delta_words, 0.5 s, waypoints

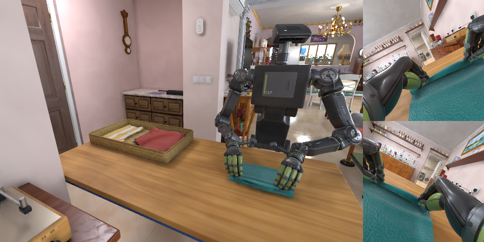R 244 458 668, -3 72 -70, -30 -67 -68, 0, tips 15 40 125, 21 47 125, 3 52 127, -13 47 122, -28 49 109. L 377 459 600, -54 72 -43, 37 67 64, 0, tips 15 -42 124, 22 -50 126, 4 -52 126, -13 -47 122, -28 -49 109. Base. Camera 1295, 0 31 95, 100 1 0

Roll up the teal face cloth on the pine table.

R right 7 up 3 away 14 open 1t501516495i499494497m501494497r500501500l500500500 L right 6 up 3 away 14t501487495i499506497m501505497r500499500l500499500 B500500500
